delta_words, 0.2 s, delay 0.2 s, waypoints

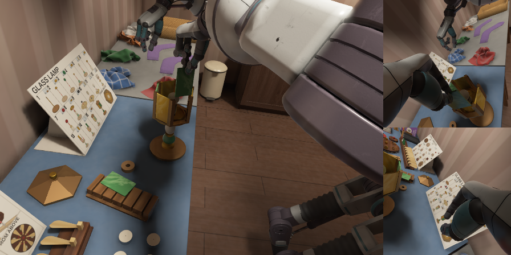R -126 411 1035, -7 100 -7, -70 -10 -71, 3, tips 21 41 153, 24 75 155, 9 54 93. L 31 334 725, -5 100 7, 64 9 -77, 0, tips 22 -47 152, 25 -66 155, 9 -56 79. Base. Camera 1481, 8 61 79, 99 -14 0

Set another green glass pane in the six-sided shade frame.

R right 0 cw 1 open 1t500500500i500500500m500500500 L left 2 down 23 away 1 tipaway 0t502486495i503515494m500500500 B500499500
